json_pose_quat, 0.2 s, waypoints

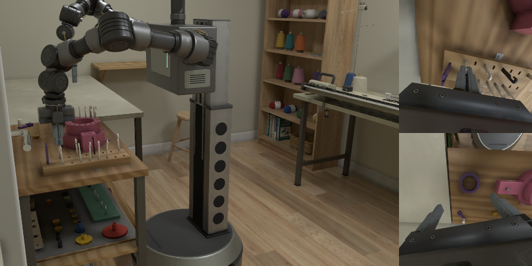R 458 -328 219, 0 0 -100, -24 97 0, 110. L 607 221 91, 0 0 -100, -100 3 0, 3. Base. Camera 807 1631 531, -45 -85 -29, -88 47 2
{"right": {"position": [0.458, -0.328, 0.219], "rotation": [0.001, -0.118, 0.993, -0.001], "gripper": 0.110}, "left": {"position": [0.607, 0.221, 0.091], "rotation": [0.000, 0.698, -0.717, 0.001], "gripper": 0.003}, "base": [0.000, 0.000, 0.000]}

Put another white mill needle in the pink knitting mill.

{"right": {"position": [0.458, -0.329, 0.219]}, "left": {"position": [0.606, 0.220, 0.132], "rotation": [0.000, 0.722, -0.692, 0.001], "gripper": 0.000}}
